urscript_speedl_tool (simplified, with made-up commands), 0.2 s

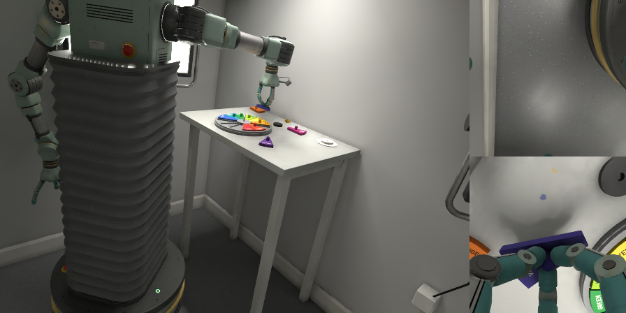R 201 351 1563, 0 100 1, -60 1 -80, 7, tips 0 -11 146, 10 6 145, -10 6 145. L -719 832 1287, 0 100 0, 98 0 -18, 142, tips 0 82 147, 71 -41 147, -71 -41 147. Base. Camera 1288, 5 38 92, 99 -13 0

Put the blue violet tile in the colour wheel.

right: speedl(in_tool([-0.022, 0.190, -0.066, 0.01, -0.01, -0.27]), a=5)
right: rq_move(255)
right: set_thumb([0.000, 0.000, 0.000])
right: set_index([0.000, 0.000, 0.000])
right: set_middle([-0.005, -0.001, 0.005])
left: speedl(in_tool([0.000, 0.000, 0.000, 0.00, 0.00, 0.00]), a=5)
left: rq_move(0)
left: set_thumb([0.000, 0.000, 0.000])
left: set_index([0.000, 0.000, 0.000])
left: set_middle([0.000, 0.000, 0.000])
set_base([0.000, 0.000, 0.00])
